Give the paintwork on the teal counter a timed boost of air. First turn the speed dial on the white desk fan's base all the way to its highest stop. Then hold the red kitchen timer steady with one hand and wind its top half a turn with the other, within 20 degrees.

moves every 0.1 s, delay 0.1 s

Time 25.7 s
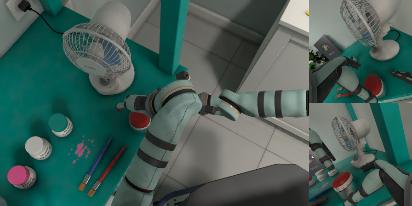C568 R506703324418533454451500587081t513490603i518589604m503590605e614653307 L493685317502599512599500484081t513510603i518412605m503411605e486669245

hold
hold
hold
hold
hold
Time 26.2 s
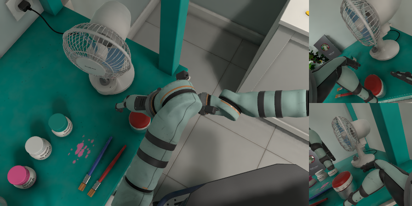C568 R506703324418533454451500587081t513490603i518589604m503590605e614653307 L493685317502599512599500484081t513510603i518412605m503411605e486669245

hold
hold
hold
hold
R490503494t500501501i500499501m500498500 L500511499t500498501i500502501m500503500e492499498
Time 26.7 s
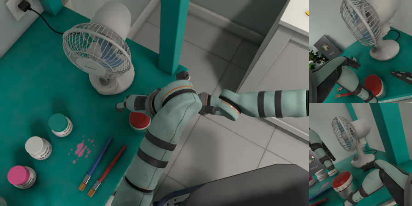C568 R506703324418533454451500587081t513490603i518589604m503590605e614653307 L493685317502599512599500484081t513510603i518412605m503411605e486669245

R479507488t500503501i500498501m500499500 L499524499e487498496
R476508487t500514503i500491502m500495500 L498526499e488499496
R479507488500501500500t500504501i500499500m500499500 L499523499e492499496
R483506490t500499500m500498500 L499519499e496500496
R487504492i500503499 L500514499e499501496
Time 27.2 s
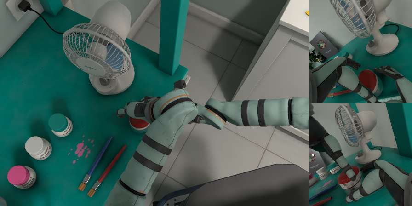C568 R496707319417532454452500587075t513498605i518584606m503586605e604656303 L493697317502599512599500484081t513508604i518414605m503413605e482668243

R493501496i500501500 L501507499e500501497
hold
R500498499500500500500
R500498499
L501499499
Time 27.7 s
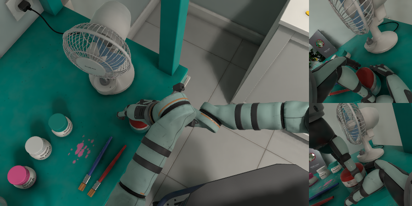C568 R493709317417532454451500587080t512493604i518586605m503586605e599656301 L492700317502599512599500484081t512507604i518414605m503413605e482668242

Rt502500500
Lt502502499
hold
Rt502501500 Lm500501500
Rt500507500i500494500m500494500 Lt501495500i500505500m500507500
